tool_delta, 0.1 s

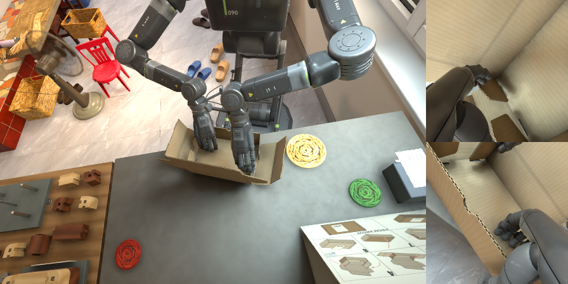R -140 784 435, 0 100 1, 17 1 -99, 67, tips 15 6 124, 21 88 125, 3 88 125, -12 81 121, -28 84 109. L -2 724 346, 35 93 8, 25 -18 95, 96, tips 15 24 116, 21 -118 117, 4 -118 118, -15 -122 112, -28 -115 94. Base. Camera 802, -15 87 47, 98 17 0

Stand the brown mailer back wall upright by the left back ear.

R500497507503500500498t500501500i500499501m501498500r500500500l500500500 L504506505496500501499t500500500i500501500m501500500r504508504l500500500 B500500500
